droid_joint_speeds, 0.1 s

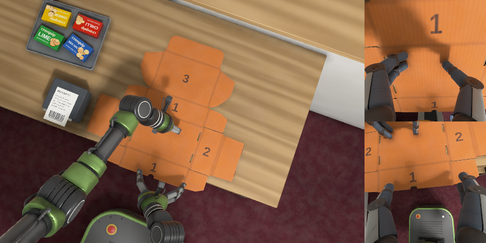R joints -29 -17 98 41 -37 80, 432 -10 839, 60 7 -80, 5 -100 -4, 126, tips 0 -75 145, 12 74 147, -12 73 147. L joints -10 28 44 42 -68 79, 613 65 800, 10 1 -99, -7 -100 -2, 69, tips 0 44 145, 12 -42 147, -12 -43 146. Torso joints 735. Base. Camera 428 -82 2309, 14 6 -99, 40 -92 0

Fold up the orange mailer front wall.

[-0.18, 0.07, -0.60, 0.27, 0.54, -0.26, 0.00, 0.000, 0.000, 0.000, 0.000, 0.000, 0.000, 0.000, 0.000, 0.000, 0.00, 0.00, 0.00, 0.00, 0.00, 0.00, 0.44, 0.000, 0.008, 0.017, 0.000, 0.000, 0.000, 0.000, 0.000, 0.000, -0.001, 0.000, 0.000, 0.00]
